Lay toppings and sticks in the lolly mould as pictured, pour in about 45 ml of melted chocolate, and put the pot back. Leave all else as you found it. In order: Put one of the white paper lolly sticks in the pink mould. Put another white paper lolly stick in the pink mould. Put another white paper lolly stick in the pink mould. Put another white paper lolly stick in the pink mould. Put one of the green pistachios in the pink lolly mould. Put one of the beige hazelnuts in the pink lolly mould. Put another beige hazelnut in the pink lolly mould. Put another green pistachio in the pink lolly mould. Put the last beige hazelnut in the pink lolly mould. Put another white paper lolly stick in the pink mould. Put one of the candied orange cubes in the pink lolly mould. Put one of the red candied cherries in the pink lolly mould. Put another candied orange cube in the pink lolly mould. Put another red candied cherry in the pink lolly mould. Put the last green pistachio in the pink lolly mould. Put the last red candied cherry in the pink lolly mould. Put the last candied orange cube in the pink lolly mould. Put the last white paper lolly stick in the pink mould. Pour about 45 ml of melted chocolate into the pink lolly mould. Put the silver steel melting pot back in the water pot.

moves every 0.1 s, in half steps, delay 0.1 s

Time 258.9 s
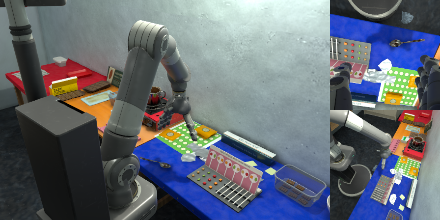C527 R517671536500600500425500566153t500408676i530590678m500590678r470590678e490547458

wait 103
B500500501
B500500506
B500500514
B500500523
R498500501 B500500531
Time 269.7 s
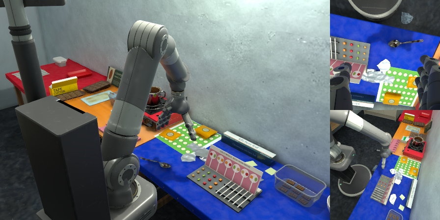C527 R515671538500600500423500564153t500408676i530590678m500590678r470590678e490547459

B500500538
B500500545
B500500552
R498500501 B500500558
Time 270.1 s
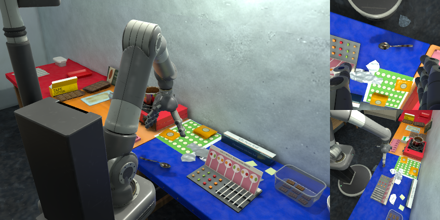C527 R501671544500600500417500555153t500408676i530590678m500590678r470590678e484547463

B500500563
B500500568
B500500572
B500500576
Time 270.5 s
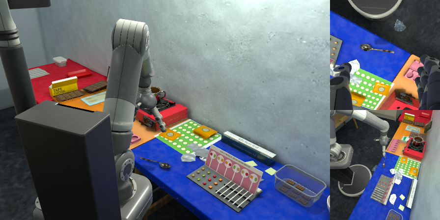C527 R475671551500600500407500538153t500408676i530590678m500590678r470590678e475548468

B500500578
B500500580
B500500581
B500500581
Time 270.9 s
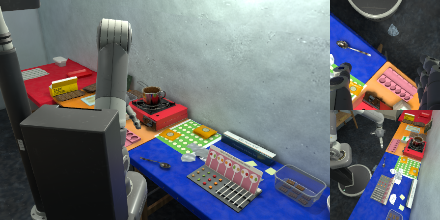C527 R442671552500600500401500515153t500408676i530590678m500590678r470590678e462548472

B500500580
B500500578
B500500576
B500500573
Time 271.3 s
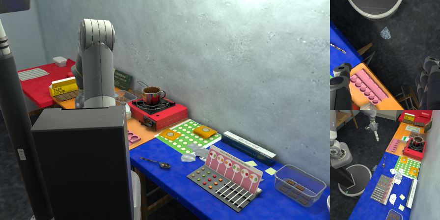C527 R409671545500600500401500490153t500408676i530590678m500590678r470590678e448548472

B500500568
B500500564
B500500558
B500500552
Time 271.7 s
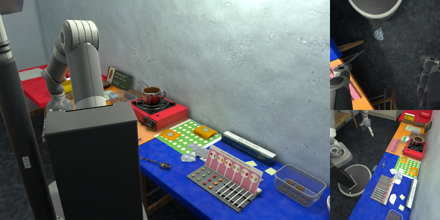C527 R382671533500600500405500469153t500408676i530590678m500590678r470590678e436548470

B500500545
B500500538
B500500531
R503500501 B500500523
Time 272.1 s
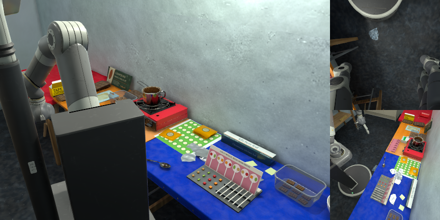C527 R367671521500600500410500456153t500408676i530590678m500590678r470590678e429548467

B500500515
hold
R501498502 B505500501
B515500499
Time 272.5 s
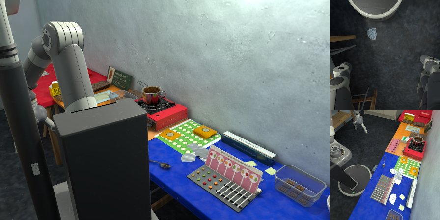C527 R362671517500600500413500451153t500408676i530590678m500590678r470590678e426547465

R499502503 B528500499
B540500500
B549500500
B556500500
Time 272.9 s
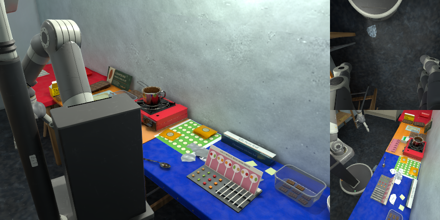C527 R356671527500600500413500451153t500408676i530590678m500590678r470590678e421547475

B560500500
B562500500
B561500499
B557500499
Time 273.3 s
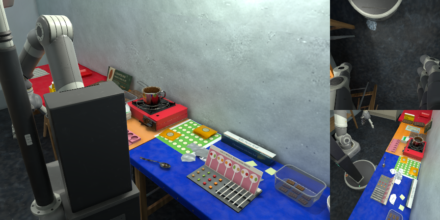C527 R343671550500600500413500451153t500408676i530590678m500590678r470590678e408547498

B551500500
B543500500
B532500500
B519500500
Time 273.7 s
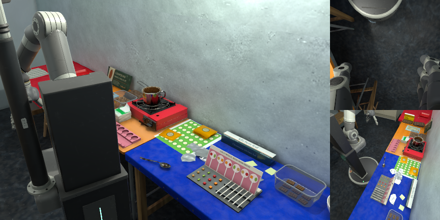C527 R332671570500600500413500451153t500408676i530590678m500590678r470590678e397547518

B507500499
B501500493
B499500482
B500500469
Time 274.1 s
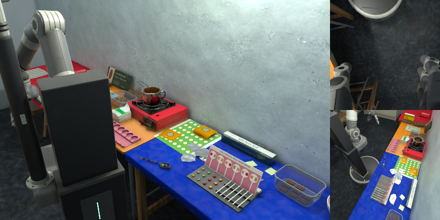C527 R331671575500600500412500452153t500408676i530590678m500590678r470590678e395547523

R503500501 B500500458
R504500503 B500500448
B500500440
B500500433
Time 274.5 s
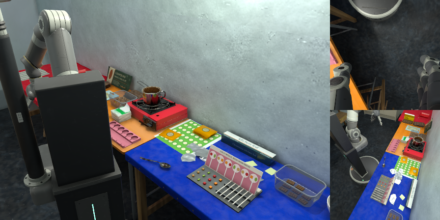C527 R344671585500600500407500463153t500408676i530590678m500590678r470590678e401547526

B500500428
B500500425
B500500425
B500500427
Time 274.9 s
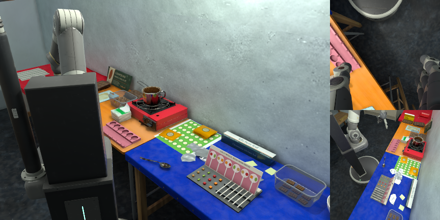C527 R371671600500600500401500484153t500408676i530590678m500590678r470590678e413547529

B500500430
B500500435
B500500442
B500500452
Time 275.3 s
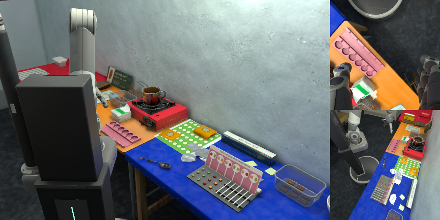C527 R399671608500600500400500506153t500408676i530590678m500590678r470590678e425547529

B500500462
B500500473
R497500499 B500500485
R496500500
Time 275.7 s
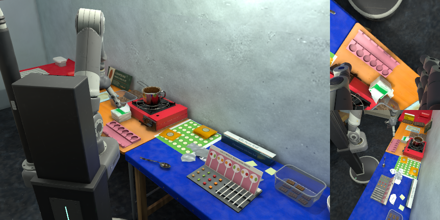C527 R416671609500600500402500518153t500408676i530590678m500590678r470590678e432547528

hold
hold
hold
R515500489 B500500500
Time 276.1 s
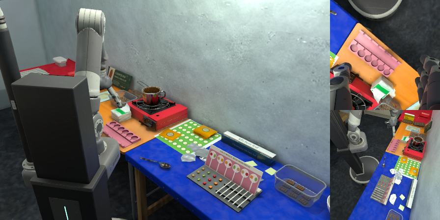C527 R417671609500600500402500519153t500408676i530590678m500590678r470590678e432547528

R532500474
R555502457500502500500
R568502444
R577502437500502500500
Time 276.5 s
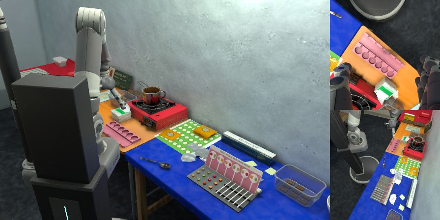C527 R423671604500600500402500520153t500408676i530590678m500590678r470590678e433545523

R581502433
R583502432498502501500
R584502434498504501500
R581504433
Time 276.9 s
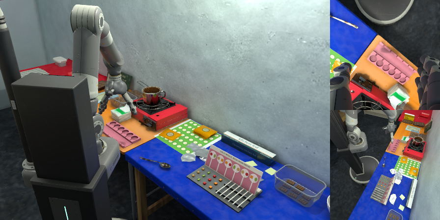C527 R441672589499600500402499521153t500408676i530590678m500590678r470590678e434542512

R581504433499502498500
R581502433499502498500
R580502431499502498500
R580502431499502498500
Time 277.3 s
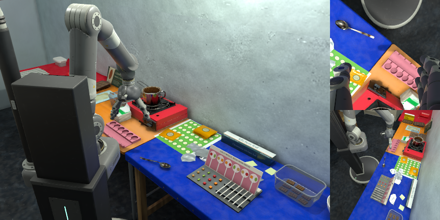C527 R459672574499600501403499523153t500408676i530590678m500590678r470590678e433540503

R578502430
R578502430497502499500
R580504429497504499500
R580504429499504498500
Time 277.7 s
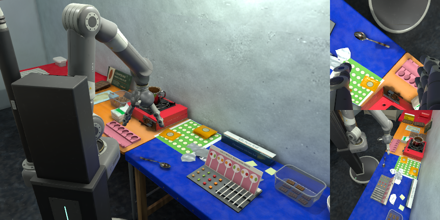C527 R477673559499600500403499524153t500408676i530590678m500590678r470590678e433539498

R580502429
R577502429499502498500
R577502429499504498500
R577504429
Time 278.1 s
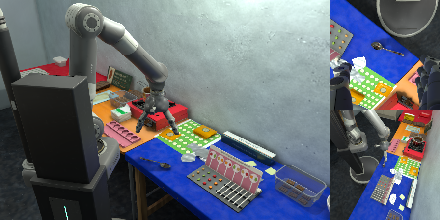C527 R495674543499600501403499525153t500408676i530590678m500590678r470590678e436539497

R577504429497502499500
R576502427497502499500
R575502425499504498500
R575502425
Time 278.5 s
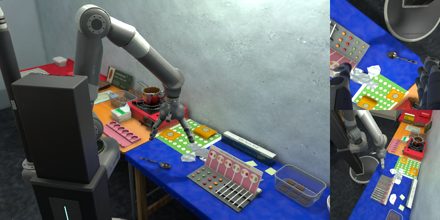C527 R512674527499600500404499527153t500408676i530590678m500590678r470590678e443541497

R574502428499502498500
R573502426
R572502427499502498500
R563502437499504498500e544514486
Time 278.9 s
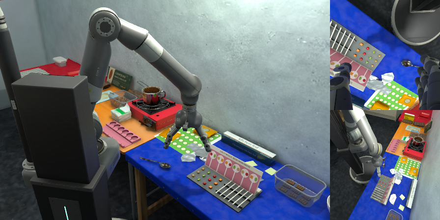C527 R528675510499600501404499529153t500408676i530590678m500590678r470590678e453543497

R550502448e538512473
R546502452e536512463
R550502450499502498500e536514454
R552502447e538518449
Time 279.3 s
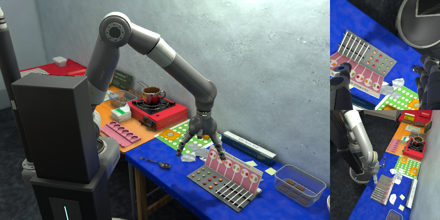C527 R541675497500600500405499530153t500408676i530590678m500590678r470590678e463546491

R555502443e539522446
R560502439499502498500e540526439
R560502439e539528437
R548502451e530524451
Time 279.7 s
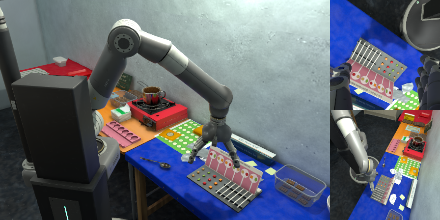C527 R552676486500600500405500531153t500408676i530590678m500590678r470590678e472551479

R529502469e518518467
R513500485
hold
R500498500500502500500
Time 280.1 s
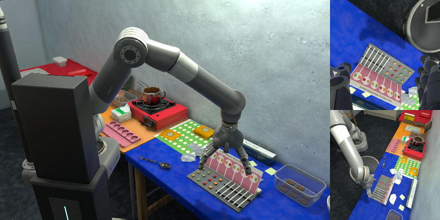C527 R561676477500600500405500532153t500408676i530590678m500590678r470590678e477555471

hold
R500500500
Ri500501500r500501500
Ri500507497r500507497
Ri500517491r500517491
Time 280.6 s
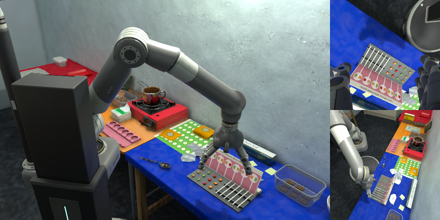C527 R561676477500600500406500533153t500408676i530591678m500590678r470591678e477555471

Ri500523487r500523487
Ri500522487r500522487
Ri500519487r500519487
Ri500512491r500512491
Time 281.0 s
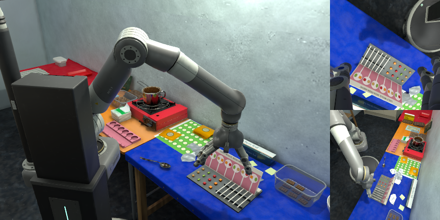C527 R561676477500600500406500533153t500407676i530613666m500590678r470613666e477555471

hold
hold
R508510498501504502500t500505500m500495500
R515518499502508504500t500512500m500488500
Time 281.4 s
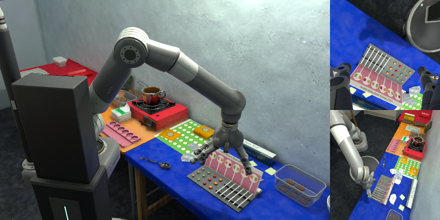C527 R561676477500600500406500533153t500407676i530624657m500590678r470624657e477555471

R519524498504512505500t500511500m500489500
R521524497504512505500t500510499m500490499
R521524497504512503500t500508499m500490499
R520524500502512504500t500507500m500489500
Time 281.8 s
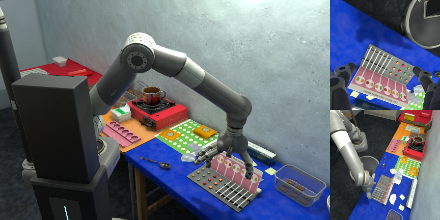C527 R565681476496600503408496540135t500420676i530625657m500577678r470625657e483560470

R520522500503512505500t500507500m500488500
R522524499504512505500t500507500m500487500
R521526497504514505500t500507500m500488500
R521524497504512503500t500508499m500488500
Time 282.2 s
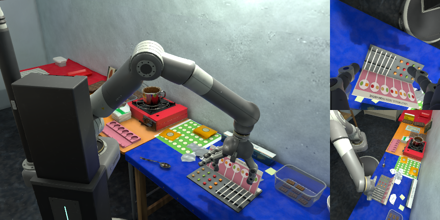C527 R569686476493600505413491549112t500428676i530625657m500563678r470625657e489566469

R521522497504512503500t500508500m500488500
R521524497503512505500t500509499m500488495
R521526497503512505500t500509500m500488490
R520524500504512503500t500510500m500487483
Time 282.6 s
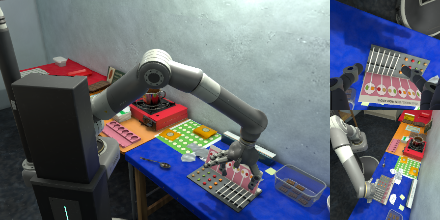C527 R574691475490599509419487557088t500436676i530625657m500547677r470625657e496573467

R519522498504514503500t500510500m500489487
R519524498504514505500t500510499m500489492
R521526497504512505500t500512493m500490498
R521524497503512505500t500512488m500493499
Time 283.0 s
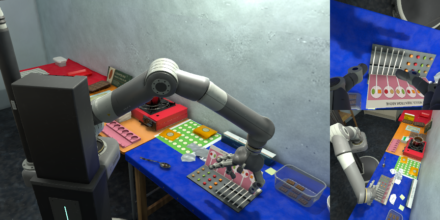C527 R578697475487598513426482564061t500447676i530625657m500532661r470625657e501580466

R519522498503514505500t500512484m500495500
R514524498504516505500t500512488m500495500
R512526497504512503500t500509493
R512526497t500507498
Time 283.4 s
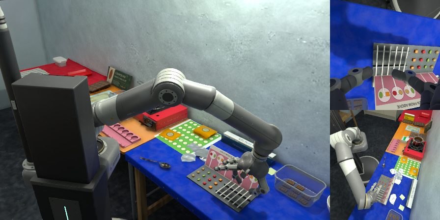C527 R582702475484597517434477571037t500464660i530625657m500524660r470625657e506588465

R512528501500502500500t500505500
R507532501t500505500
R504530500t500503500m500499500
R502530499t500505498i500496503m500493497r500496503
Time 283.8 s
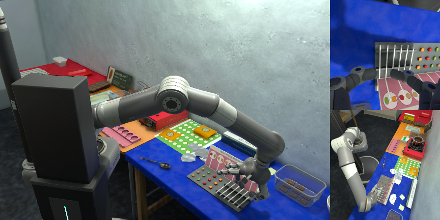C527 R585709474484597518436476573027t500471658i530625657m500521660r470625657e509594465

R500528500t500501500i500500501m500499500r500500501
R498526501t500504498i500497503m500494497r500497503
R500514500t500502501i500503498m500504502r500503498
R500504500m500504501
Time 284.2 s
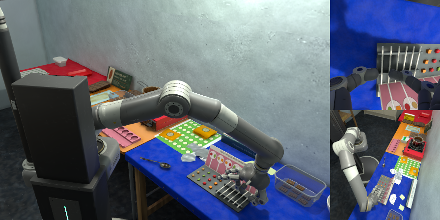C527 R585715474484597518436476573020t500474657i530623658m500518659r470623658e511598465

Rt500501501
hold
Rt500505500m500496500
Rt500506500
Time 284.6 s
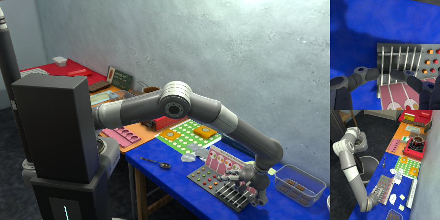C527 R585716474484597518436476573022t500476658i530625657m500521660r470625657e511598465

Rm500495500
Rt500504500m500496500
Rt500499500m500500501
Rt500500499i500498501m500498499r500498501
